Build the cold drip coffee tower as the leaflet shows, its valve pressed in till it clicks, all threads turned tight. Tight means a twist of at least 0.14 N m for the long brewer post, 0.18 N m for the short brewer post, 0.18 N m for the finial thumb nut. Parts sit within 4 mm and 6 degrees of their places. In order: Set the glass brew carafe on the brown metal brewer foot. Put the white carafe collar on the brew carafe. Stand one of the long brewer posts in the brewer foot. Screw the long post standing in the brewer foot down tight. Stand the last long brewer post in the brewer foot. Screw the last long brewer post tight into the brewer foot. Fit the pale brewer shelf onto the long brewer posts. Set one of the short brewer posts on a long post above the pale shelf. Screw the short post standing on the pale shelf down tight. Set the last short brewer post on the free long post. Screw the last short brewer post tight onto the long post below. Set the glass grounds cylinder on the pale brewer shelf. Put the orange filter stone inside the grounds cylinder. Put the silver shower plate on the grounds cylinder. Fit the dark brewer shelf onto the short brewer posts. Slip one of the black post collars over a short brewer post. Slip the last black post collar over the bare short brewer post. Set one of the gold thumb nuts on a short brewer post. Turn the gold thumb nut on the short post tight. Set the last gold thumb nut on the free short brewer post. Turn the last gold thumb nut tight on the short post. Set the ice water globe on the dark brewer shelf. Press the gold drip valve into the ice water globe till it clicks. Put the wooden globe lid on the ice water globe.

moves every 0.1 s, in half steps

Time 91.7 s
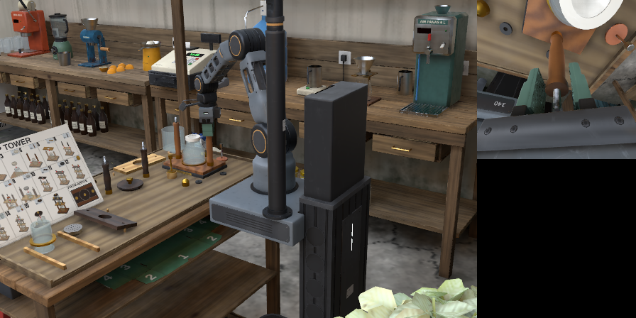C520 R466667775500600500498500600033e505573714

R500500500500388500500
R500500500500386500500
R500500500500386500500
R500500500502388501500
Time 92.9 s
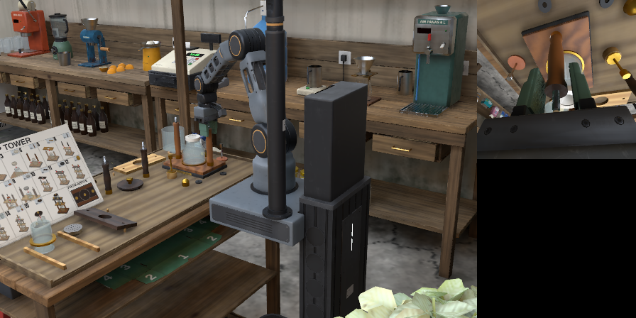C520 R466667775500600500441500419033e505573714

R500500500500388500500
R500500500500386500500
R500500500500386500500
R502500501502388501500
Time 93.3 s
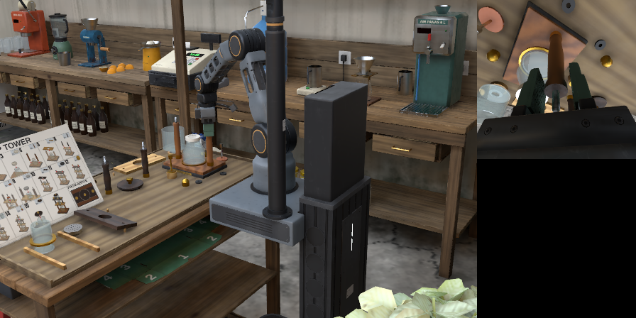C520 R466667775500600500519500402033e505573714

R500500500502388501500
R500498500502388501500
R500500500501386498500
R500500500501386498500
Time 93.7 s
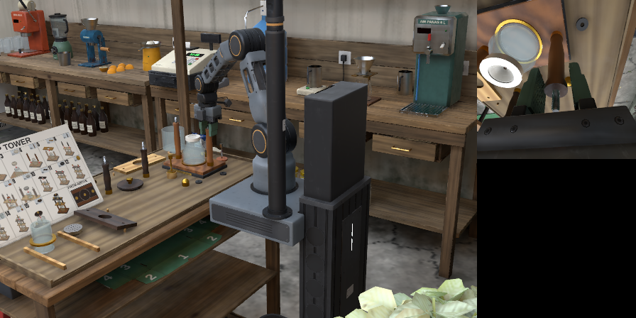C520 R466667775500600500585500447033e505573714

R500500500500386500500
R500500500502388501500
R500500500502394501500
R500500500500432500500
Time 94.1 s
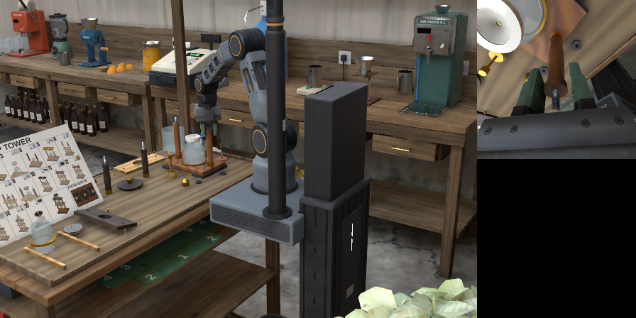C520 R466667775500600501599500517033e505573714

hold
hold
R500498500500500500500
hold
